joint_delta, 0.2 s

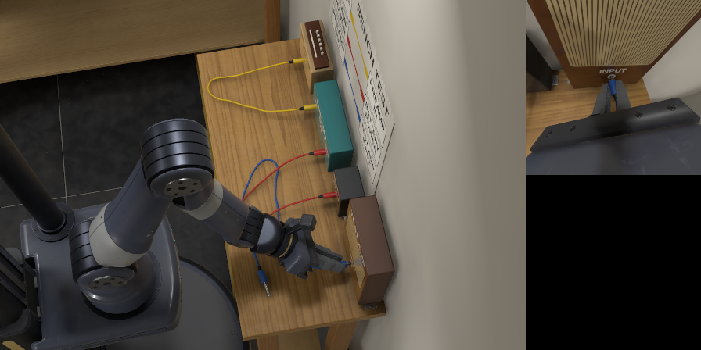R joints 0 33 127 -151 37 -43, 485 -68 53, 75 -30 -58, -3 -91 42, 12. Torso joints 512. Camera 276 -509 1538, 7 40 -91, 98 -21 -2

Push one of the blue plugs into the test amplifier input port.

R502510478498493496488
